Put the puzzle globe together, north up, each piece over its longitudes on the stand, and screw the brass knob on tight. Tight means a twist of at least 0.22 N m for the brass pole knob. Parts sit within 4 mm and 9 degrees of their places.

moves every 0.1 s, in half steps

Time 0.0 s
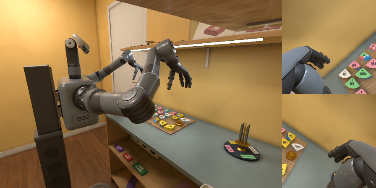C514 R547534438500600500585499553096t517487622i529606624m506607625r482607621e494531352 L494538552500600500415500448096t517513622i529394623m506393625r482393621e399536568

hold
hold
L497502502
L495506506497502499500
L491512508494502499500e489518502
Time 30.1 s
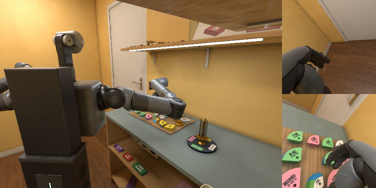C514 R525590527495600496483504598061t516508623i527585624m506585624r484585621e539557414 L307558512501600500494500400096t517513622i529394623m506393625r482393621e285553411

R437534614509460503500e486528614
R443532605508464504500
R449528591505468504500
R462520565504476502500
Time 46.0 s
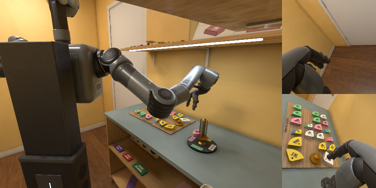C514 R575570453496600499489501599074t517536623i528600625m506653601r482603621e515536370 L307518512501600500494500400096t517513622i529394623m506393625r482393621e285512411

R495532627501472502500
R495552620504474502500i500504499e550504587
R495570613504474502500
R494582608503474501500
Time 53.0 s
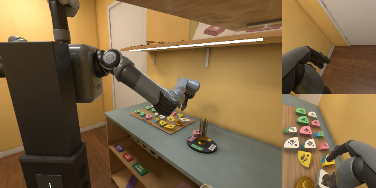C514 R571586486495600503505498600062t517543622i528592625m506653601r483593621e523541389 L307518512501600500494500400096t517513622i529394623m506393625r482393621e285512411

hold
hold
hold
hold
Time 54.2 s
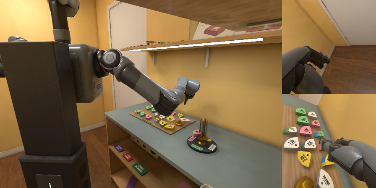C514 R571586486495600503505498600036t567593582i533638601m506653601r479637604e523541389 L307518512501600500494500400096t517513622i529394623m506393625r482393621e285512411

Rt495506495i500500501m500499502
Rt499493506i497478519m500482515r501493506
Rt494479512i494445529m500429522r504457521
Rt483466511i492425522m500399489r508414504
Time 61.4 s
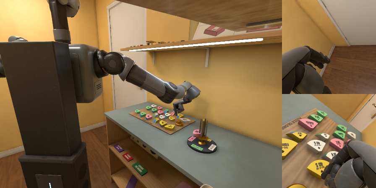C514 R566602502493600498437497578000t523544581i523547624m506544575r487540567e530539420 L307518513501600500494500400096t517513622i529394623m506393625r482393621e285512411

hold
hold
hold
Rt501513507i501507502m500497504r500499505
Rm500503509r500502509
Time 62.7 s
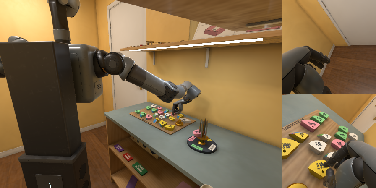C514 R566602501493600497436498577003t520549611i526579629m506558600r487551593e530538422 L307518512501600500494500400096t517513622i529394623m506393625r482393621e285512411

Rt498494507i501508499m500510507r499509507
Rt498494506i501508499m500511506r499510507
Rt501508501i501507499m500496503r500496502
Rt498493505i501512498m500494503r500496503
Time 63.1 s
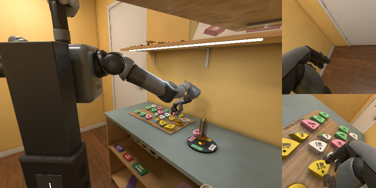C514 R566602501493600497436498577018t518544619i527588628m506568608r486559601e530538422 L307518512501600500494500400096t517513622i529394623m506393625r482393621e285512411

Ri501512497m500507505r499508505
Rt498490504i501510497m500513506r499511506
Rm500513505r499512506
Rm500514504r499513505
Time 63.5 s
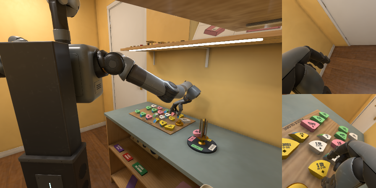C514 R566602501493600497436498577035t517536624i529601625m506576614r485567607e530538422 L307518512501600500494500400096t517513622i529394623m506393625r482393621e285512411

Ri500501500m500514503r499511504
Rm500515502r499509503
Rm500515501r500506503
Rm500515500r500504503
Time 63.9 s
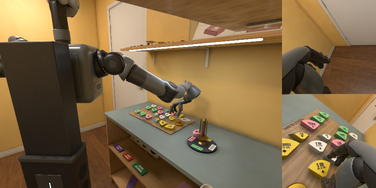C514 R566602501493600497436498577046t517536624i529602625m506594618r484579612e530538422 L307518512501600500494500400096t517513622i529394623m506393625r482393621e285512411

Rm500516499r500504503
Rm500516498r500504503
Rm500516496r500504503
Rm500497504r500498503
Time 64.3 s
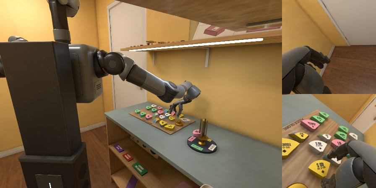C514 R566602501493600497436498577056t517536624i529602625m506615616r484585616e530538422 L307518512501600500494500400096t517513622i529394623m506393625r482393621e285512411

Rm500500503r500505502
Rm500509498r499506502
Rm500516495r499508501
Rm500513495r499506501
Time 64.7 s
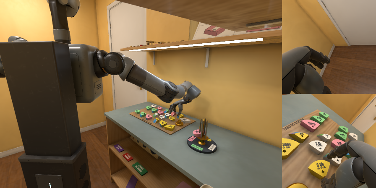C514 R566602501493600497436498577060t517536624i529602625m506623616r483590619e530538422 L307518512501600500494500400096t517513622i529394623m506393625r482393621e285512411

Rm500508497r500506501
Rm500506498r500505501
Rm500505499r500505501
Rm500505499r500505501
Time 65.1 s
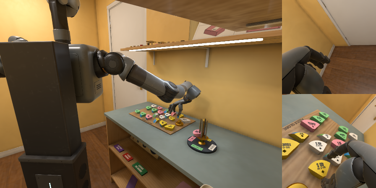C514 R566602501493600497436498577065t517536624i529602625m506632613r483597620e530538422 L307518512501600500494500400096t517513622i529394623m506393625r482393621e285512411

Rm500505499r500505501
Rm500505498r500504500
Rm500505498
Rm500505498r500501500
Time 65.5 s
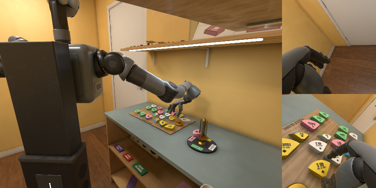C514 R566602501493600497436498577068t517536624i529602625m506640610r482603621e530538422 L307518512501600500494500400096t517513622i529394623m506393625r482393621e285512411

R499502498m500504498
R491506497499506498500m500505498
R481512496499514498500m500505497
R471522493500518500500m500505497
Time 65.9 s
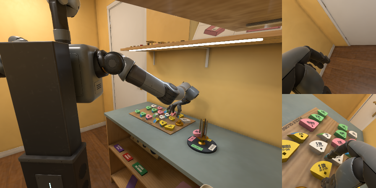C514 R563604501493600497442499581071t517536624i529602625m506646607r482603621e530539418 L307518512501600500494500400096t517513622i529394623m506393625r482393621e285512411

R468530493501520502500m500505496
R478532496502516499500m500505496
R489530498m500504496
R497524499500502500500
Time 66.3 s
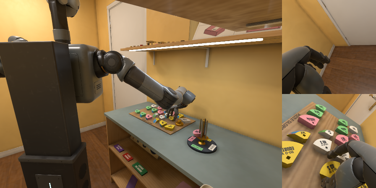C514 R559611500493600498450498586074t517536624i529602625m506652602r482603621e527543412 L307518512501600500494500400096t517513622i529394623m506393625r482393621e285512411

R500518500
hold
hold
hold
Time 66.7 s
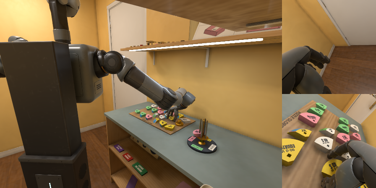C514 R559612500493600498450498586075t517536624i529602625m506653601r482603621e527544412 L307518512501600500494500400096t517513622i529394623m506393625r482393621e285512411

hold
Rt502510497i500499500r501494500
Ri500498500r501492500
Rr501492500
R500500500i500497500r500495500
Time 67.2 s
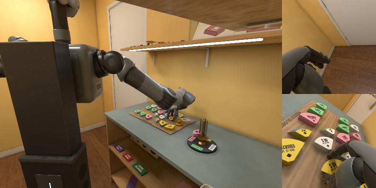C514 R559612500493600498450498586065t518545621i528600625m506653601r483596621e527544412 L307518512501600500494500400096t517513622i529394623m506393625r482393621e285512411

Ri500496500
Ri500496500
Rt500501500i500495500
Rt500502500i499494500r500499500
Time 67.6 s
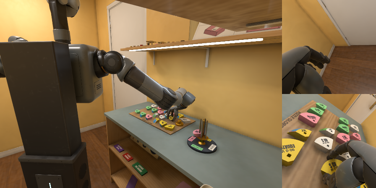C514 R559612500493600498450498586063t518545621i528596625m506653601r483593621e527544412 L307518512501600500494500400096t517513622i529394623m506393625r482393621e285512411

Rt500504500i499492500
Rt500505499i499491500r500499500
Rt501508496i499491500
Rt501505497i499492501
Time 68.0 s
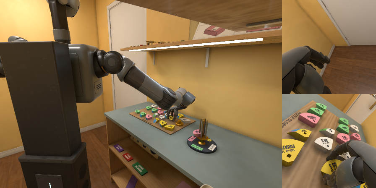C514 R559612500493600498450498586060t518545622i528591624m506653601r483593621e527544412 L307518512501600500494500400096t517513622i529394623m506393625r482393621e285512411

hold
R500494500
R500486500
R502474499
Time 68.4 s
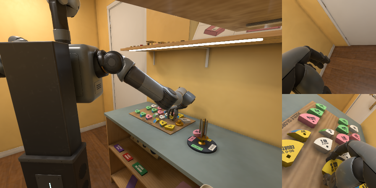C514 R559611500493600498450498586059t518545621i527589625m506653601r483593621e527544412 L307518512501600500494500400096t517513622i529394623m506393625r482393621e285512411

R501462494500504500500
R506448484500518500500
R510436469500532500500
R518428451498548501500
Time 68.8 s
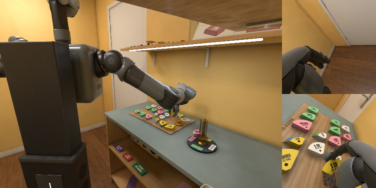C514 R561600496494600499461499592059t518545621i527589625m506653601r483593621e528540402 L307518513501600500494500400096t517513622i529394623m506393625r482393621e285512411

R523424438498562501500
R524420430497572499500
R527420426497576499500e463482404
R528424425498578501500e456492419
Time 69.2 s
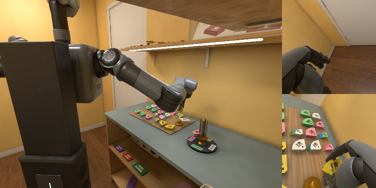C514 R566582481494600501513500599059t518545621i527588625m506653601r483593621e523535380 L307518512501600500494500400096t517513622i529394623m506393625r482393621e285512411

R530432424498578501500e455498434
R530448424497578499500
R530466424496580501500
R530484424497580502500
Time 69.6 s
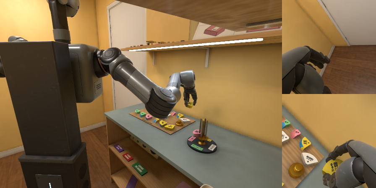C514 R573570465495600504567501574059t518545621i527588625m506653601r483593621e513535368 L307518512501600500494500400096t517513622i529394623m506393625r482393621e285512411

R530496424497578502500
R528502425497578502500
R528504425497578502500
R527506430498572501500
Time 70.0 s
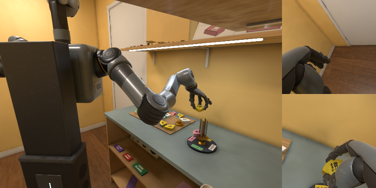C514 R579569448496600506597503524059t518545621i527588625m506653601r483593621e507540366 L307518512501600500494500400096t517513622i529394623m506393625r482393621e285512411

R524508440498562501500
R517512454497546502500
R511512470497532502500e502506506
R504512485498518501500
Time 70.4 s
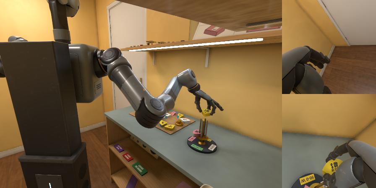C514 R583571438497600506599503487059t518545621i527588625m506653601r483593621e505543367 L307518512501600500494500400096t517513622i529394623m506393625r482393621e285512411

R501508494
hold
R500502500
hold
hold
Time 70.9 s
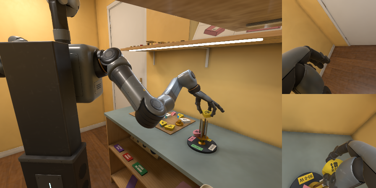C514 R583572437498600506599503485059t518545621i527588625m506653601r483593621e505544367 L307518512501600500494500400096t517513622i529394623m506393625r482393621e285512411

R501498502492500506500
R501498502485498513500
R503502505476496519500
R505506504471498522500
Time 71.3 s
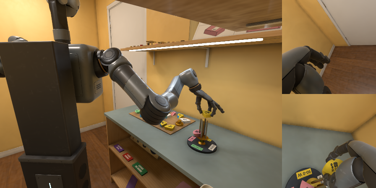C514 R583572437489599495598510485059t518545621i527588625m506653601r483593621e511541371 L307518512501600500494500400096t517513622i529394623m506393625r482393621e285512411

R504506502479498515500
R503506501490498507500
R499504498
hold
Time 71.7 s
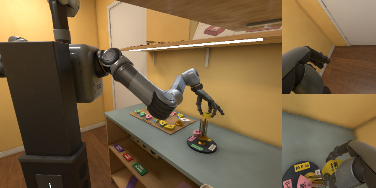C514 R584573437482597485597516485059t518545621i527588625m506653601r483593621e516539374 L307518512501600500494500400096t517513622i529394623m506393625r482393621e285512411

hold
hold
R501502502
R501506502
